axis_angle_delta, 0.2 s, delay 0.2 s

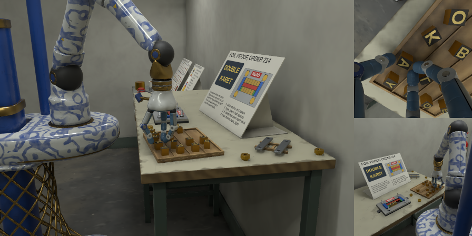R 374 -258 43, -1 0 -100, 95 32 -1, 20, tips 0 -38 146, 7 4 147, -7 4 147. Base. Camera 291 -1189 359, 13 96 -26, 99 -14 -2

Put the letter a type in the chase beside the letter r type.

position: 0.0 0.0 -0.7; rotation: -0.20 -0.23 -0.95 0.4; gripper: 2.0; thumb: 0.0 0.0 0.0; index: -0.1 0.0 0.0; middle: 0.1 0.0 0.0
base: 0.0 0.0 0.0
